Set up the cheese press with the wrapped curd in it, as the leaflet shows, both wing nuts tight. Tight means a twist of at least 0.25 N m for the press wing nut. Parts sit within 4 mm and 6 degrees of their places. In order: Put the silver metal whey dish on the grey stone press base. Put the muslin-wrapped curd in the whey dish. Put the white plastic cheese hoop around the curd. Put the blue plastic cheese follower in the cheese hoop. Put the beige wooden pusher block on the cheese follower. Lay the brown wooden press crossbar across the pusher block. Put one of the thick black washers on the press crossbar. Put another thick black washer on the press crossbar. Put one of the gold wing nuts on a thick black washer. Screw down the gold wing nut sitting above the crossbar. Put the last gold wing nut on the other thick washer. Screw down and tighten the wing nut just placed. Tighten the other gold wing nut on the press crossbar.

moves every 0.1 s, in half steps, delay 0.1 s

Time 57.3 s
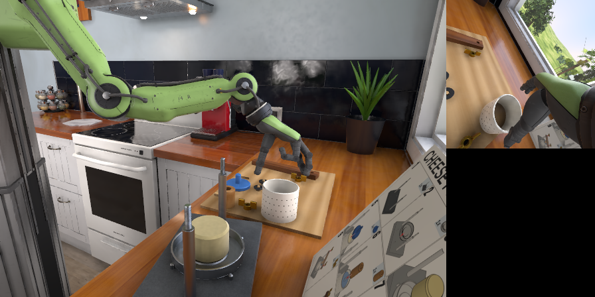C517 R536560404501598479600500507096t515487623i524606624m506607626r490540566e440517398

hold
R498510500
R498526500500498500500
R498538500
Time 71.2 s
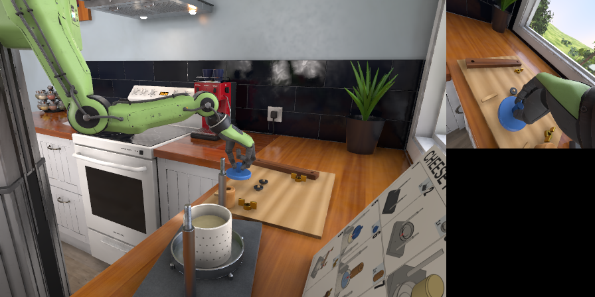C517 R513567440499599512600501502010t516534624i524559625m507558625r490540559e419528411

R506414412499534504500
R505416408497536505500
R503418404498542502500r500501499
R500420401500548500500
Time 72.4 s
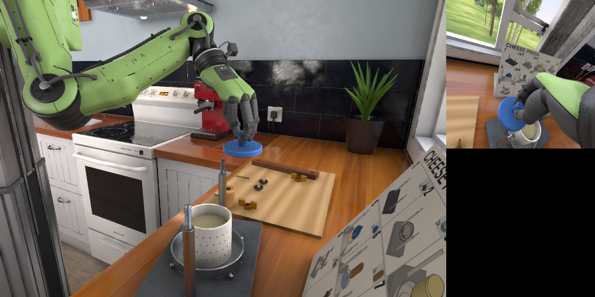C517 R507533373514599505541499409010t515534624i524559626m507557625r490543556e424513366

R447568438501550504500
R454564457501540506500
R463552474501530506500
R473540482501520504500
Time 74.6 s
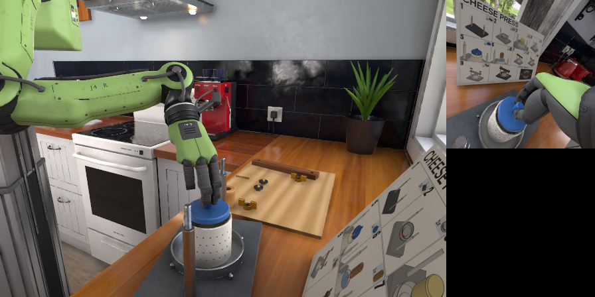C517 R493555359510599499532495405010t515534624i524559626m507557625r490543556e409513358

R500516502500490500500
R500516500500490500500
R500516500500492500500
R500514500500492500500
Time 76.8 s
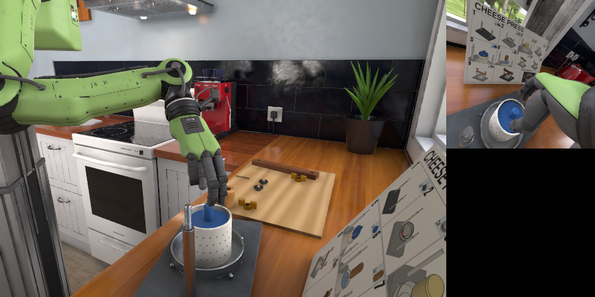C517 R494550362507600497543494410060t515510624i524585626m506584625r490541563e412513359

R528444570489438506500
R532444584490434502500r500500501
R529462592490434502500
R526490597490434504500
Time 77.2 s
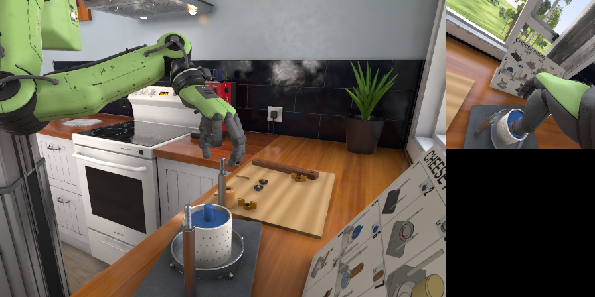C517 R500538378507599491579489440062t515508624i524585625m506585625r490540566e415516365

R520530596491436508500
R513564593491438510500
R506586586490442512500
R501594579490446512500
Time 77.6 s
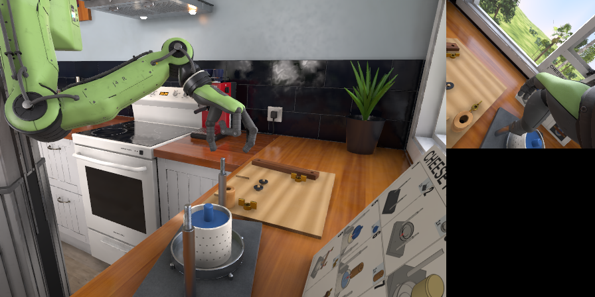C517 R504546398506599487598492483062t515508624i524585625m506585625r490540566e413525381

R497588569489454510500
R496576559491462506500
R494560548494470503500
R493544534494478503500
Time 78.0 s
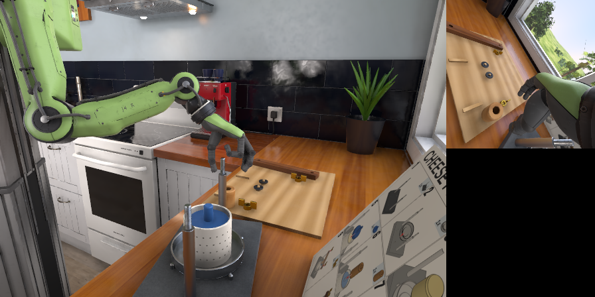C517 R504563411504598481599499516062t515508624i524585625m506585625r490540566e409529393

R497524519
R499508508500496500500
R500500502
hold
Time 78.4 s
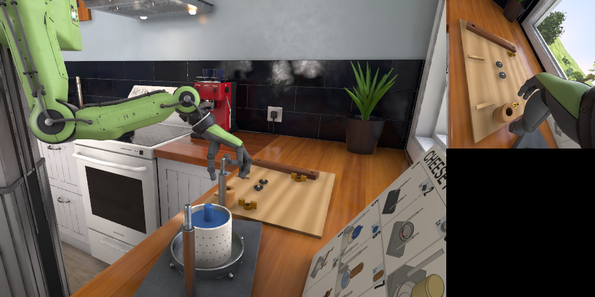C517 R503568415505598480597500524062t515508624i524585625m506585625r490540566e409530396

hold
hold
R498516500
R498534498500498500500
R498546498
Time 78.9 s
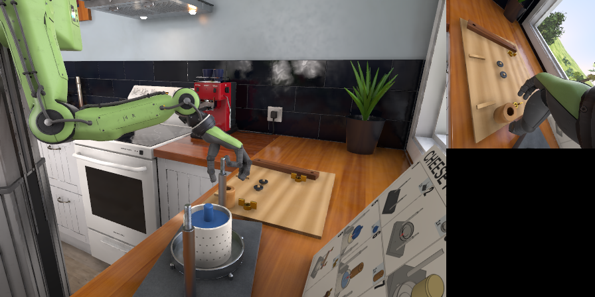C517 R503571415505598480597500524062t515508624i524585625m506585625r490540566e408530396

R500546500500498500500
R500538500500498500500
R500526500500498500500
R500514500
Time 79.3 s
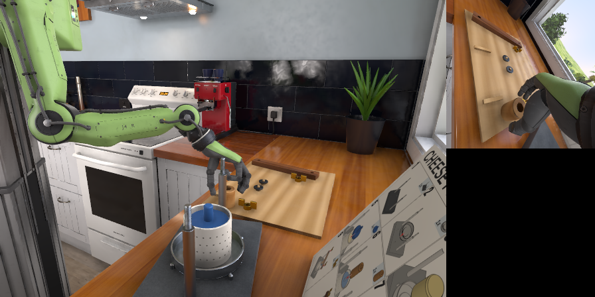C517 R503579414505598480597500526062t515508624i524585625m506585625r490540566e407530397

hold
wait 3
Rt500504500i500496500m500496500
Rt500505500i500495500m500495500
Rt500505500i500495500m500495500
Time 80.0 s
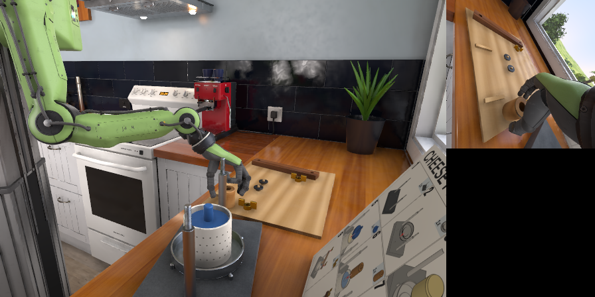C517 R503580414505598480597500526058t515510624i524583625m506583625r490540566e407530397

Rt500504500i500495500m500495500
Rt500504500i500495500m500495500
Rt500504500i500495500m500495500
Rt500504500i500495500m500495500
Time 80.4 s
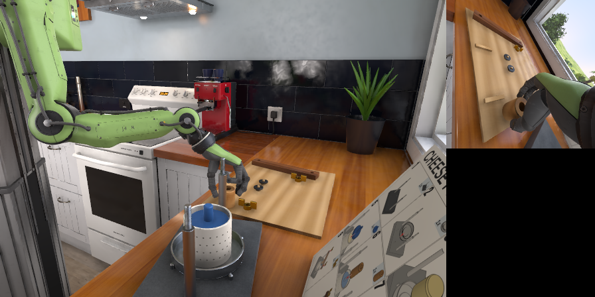C517 R503580414505598480597500526046t515516624i524577626m506577625r490540566e407530397

Rt500504500i500495500m500495500
Rt500504500i500494500m500495500
Rt500499500i500499500m500498500
Rt500507499i499497499m500498499r500500499
Rt501514498i499495499m500495498r500500497
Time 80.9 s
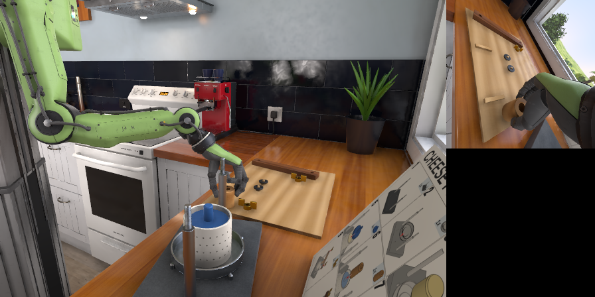C517 R503580414505598480597500526039t515517625i524572626m506572626r490540566e407530397

R500496500t502519496i499492498m500493497
R500480500r500500497
R500458500500504500500t501518496i499490498m500491497r500500497
R501434494502510500500
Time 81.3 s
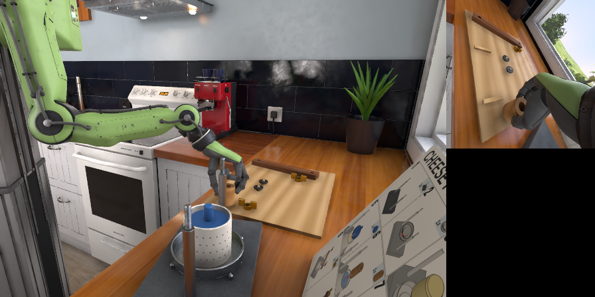C517 R503576414505598480597500525037t515520624i524572625m506572625r490541562e407530396

R504416487504516501500r500500497
R506400475504524501500
R510390462504532501500i498490498r500501497
R510388452504536499500
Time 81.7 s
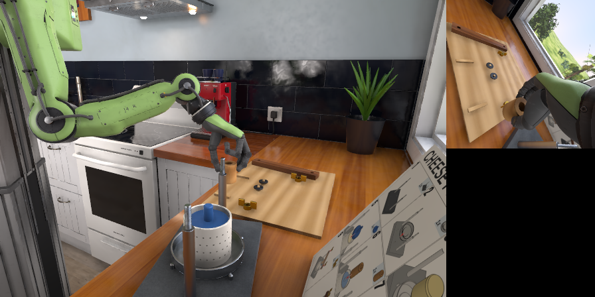C517 R504555409502598483600500508037t515520624i525572625m507571625r490541558e413527391

R507388444504540497500
R503394431502548498500r500501498
R501408417502556498500
R494442400500562500500
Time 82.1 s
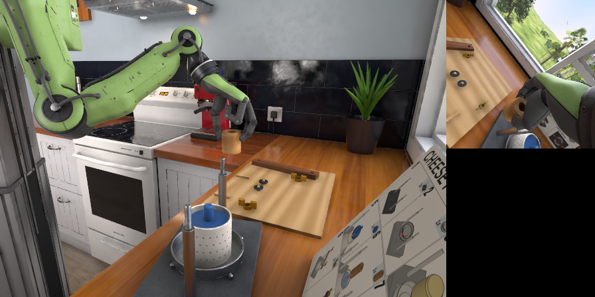C517 R505532395498599485596498472037t515520624i524572625m506571625r490542556e424520380

R486478387498566502500
R477516386497566505500
R470542393497562505500
R467556410497554505500
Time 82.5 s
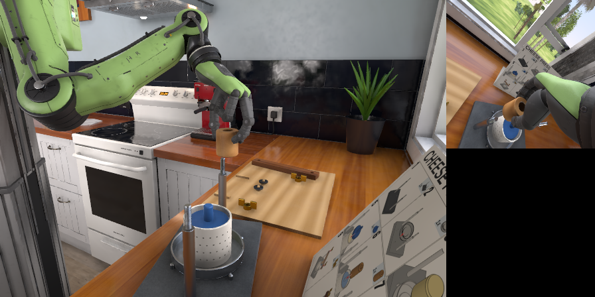C517 R500534372489599487572499430037t515520624i524572625m506571625r490542556e425513367

R468554430497544507500
R474546450497534505500
R480534465498524502500
R489516482498512500500
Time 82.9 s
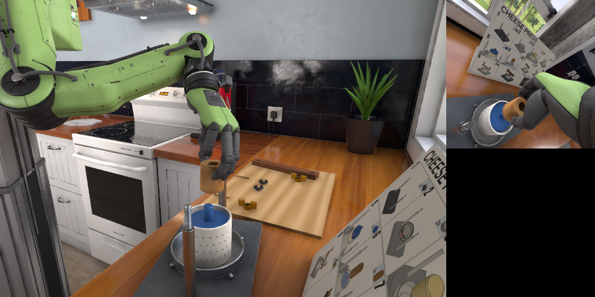C517 R494544360482598490551500414037t515520624i524572625m506571625r490542556e421512363

R495504493
hold
hold
Rt503517497m499491498r500501500
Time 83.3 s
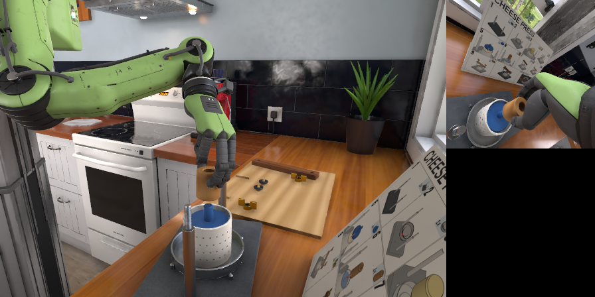C517 R494545359482598490549500413037t515520624i524572625m506571625r490542556e421512362

hold
R500502500500502500500
R500506500502506500500
R500510500502510498500t501518496
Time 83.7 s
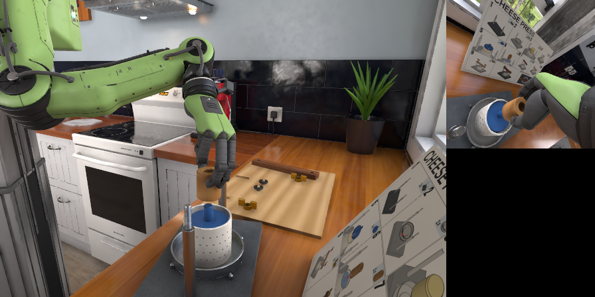C517 R494545359482598491548500412036t516520624i524571625m505570625r490543556e421512363

R498510500503512495500
R498510500501512496500
R498512500502506498500
R498514500
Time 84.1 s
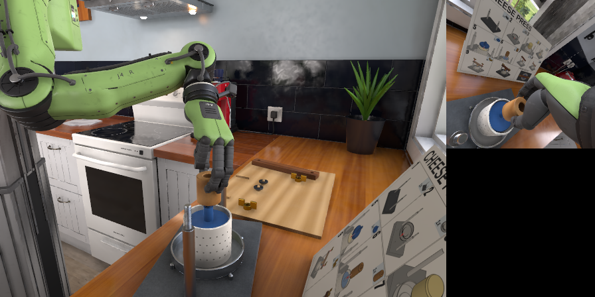C517 R494548359484599494541501409036t516520624i524571625m505570625r490543556e421513363

R500516500500496500500t500518496m501493498
R500516500500492500500
R500516502500488500500
R500518502500488498500
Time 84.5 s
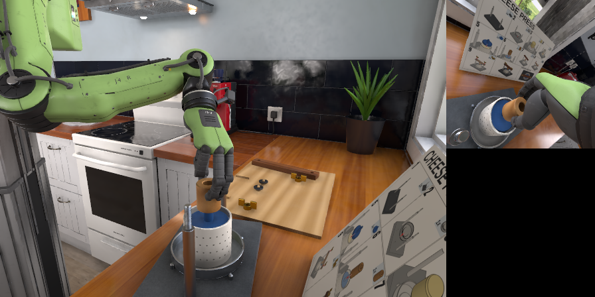C517 R494552359484599493546501411037t515520624i524571625m506571625r490543556e419513363

R498520502500488498500
R500518502500490500500
R500516502500490500500
R500514500500492500500
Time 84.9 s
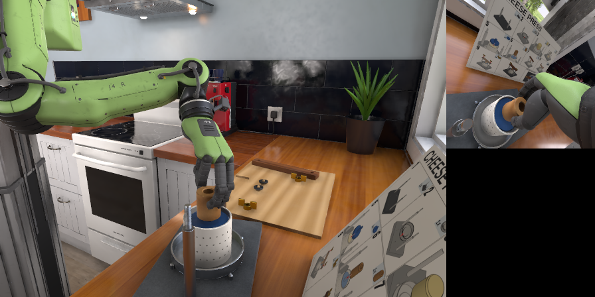C517 R494556359486599492553501415037t515520624i524571625m506571625r490543556e416514363

R500510500500494500500
R500506502500496500500
hold
hold
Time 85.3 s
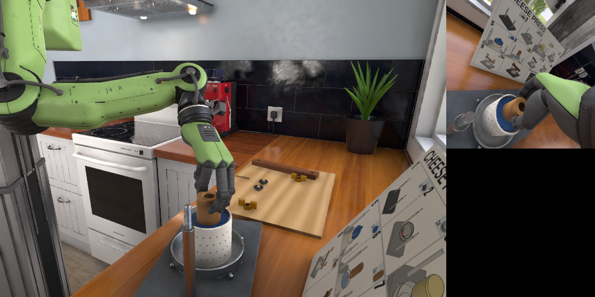C517 R494557359486599491556501417036t515520624i524571625m506571625r490543556e415514363

hold
Rt501514497i499493498m500494498
Rt500505500i500497500m500498500
Rt500499500i500501500m500501500
Rt500498500i500502500m500502500
Rt500497500i500504500m500503500
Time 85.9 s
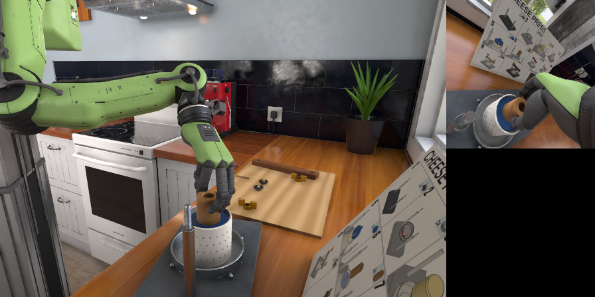C517 R494557359486599491556501417040t515518625i525572626m506572626r490543556e415514363

Rt500496500i500504500m500504500
R500500500t500491500i500510500m500511500r500498504
Rt500493500i499509500r500497506
Rr500498508
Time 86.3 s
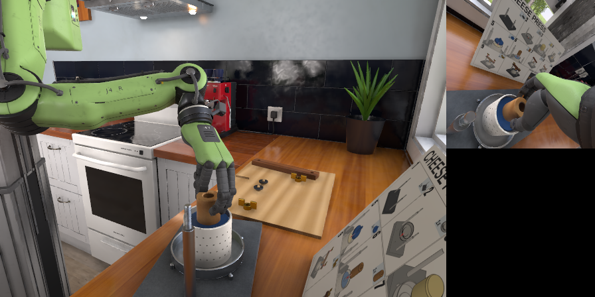C517 R494557359486599491556501417055t514511625i524581626m506581626r490542558e415514363

hold
R500498500t501500500r500500504
R500484500500508500500
R502466502500516500500
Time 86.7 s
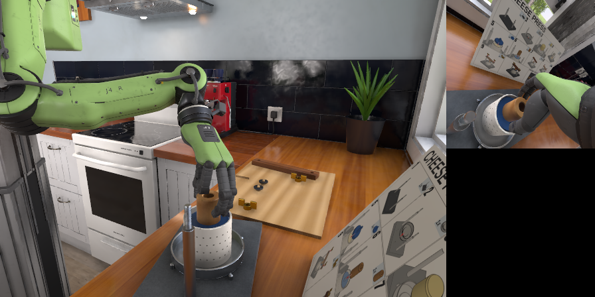C517 R494557359486599491555501416061t515509625i524584626m506584626r490540565e416514363

R510450513501512504500
R520442523501498508500
R535444541502472510500
R548450559504450512500
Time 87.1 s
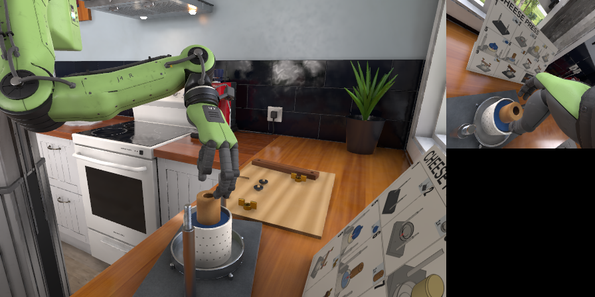C517 R497546362482598492553503415060t515509625i524584626m506584626r490540566e424513366

R555460578506442509500
R560472592507440507500
R557494600507438505500
R552518605507438503500
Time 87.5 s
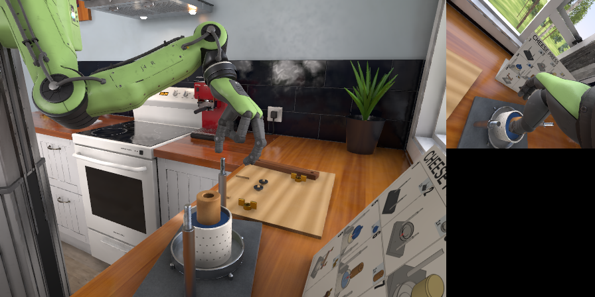C517 R509538380480597488583511446060t515509625i524584626m506584626r490540566e433515379

R544538606504438501500
R537550605504440499500
R531554604502442498500
R529556605500444498500
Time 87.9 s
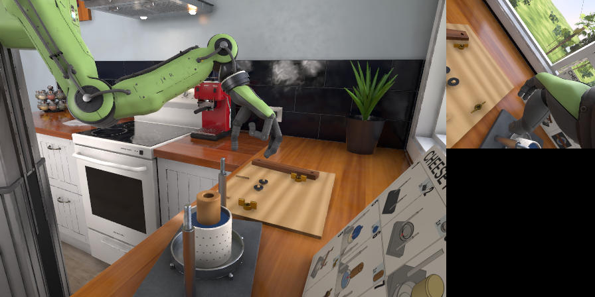C517 R518547402485597483599513489060t515509625i524584625m506584626r490540566e434520395

R527558605499446496500
R526558607499448494500
R522558608496448490500
R517558607496448488500
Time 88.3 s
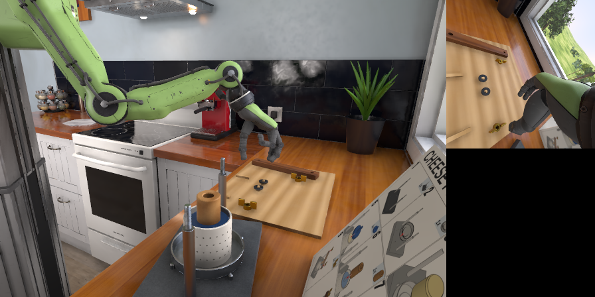C517 R525559424496597478595510529060t515509625i524584625m506584626r490540566e435521410

R513556605493450485500
R513552603493454483500
R509546594493460485500
R505538580493466485500
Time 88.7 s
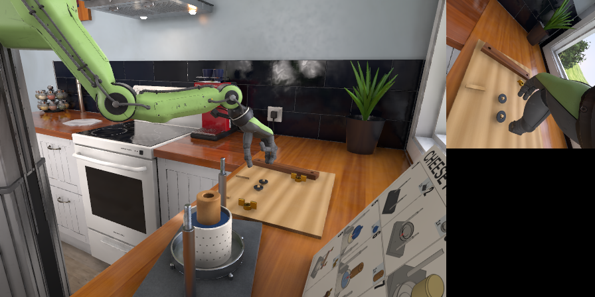C517 R529570446516595475579503561060t515509625i524584625m506584626r490540566e434520423

R504530562494472487500
R501522546494480491500
R500512526497490494500
hold
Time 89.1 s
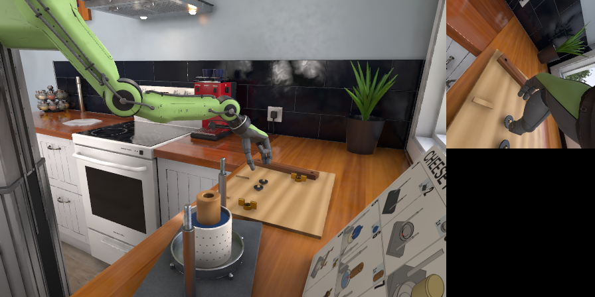C517 R531576459528592474567501575060t515509625i524584625m506584626r490540566e435519428

hold
hold
B504500502
B516500507
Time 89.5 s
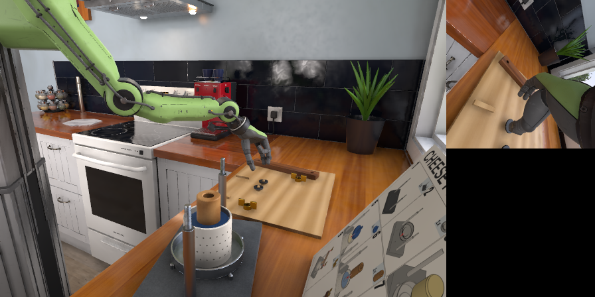C517 R531576459529592475566500575060t515509625i524584626m506584626r490540566e435519429

B532500514
B545501518
B550501520
B547501518
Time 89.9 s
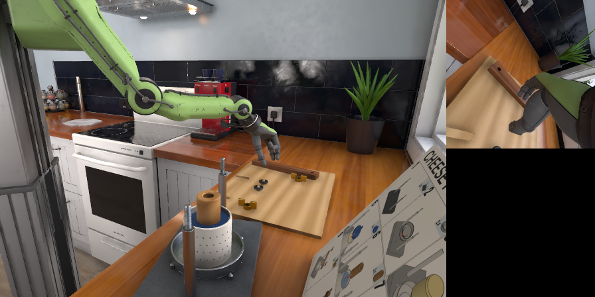C517 R547576473530592476562500578060t515509625i524584625m506584626r490540566e453519437

R496498500500500500500 B537500514
R490492497 B520500508
hold
hold
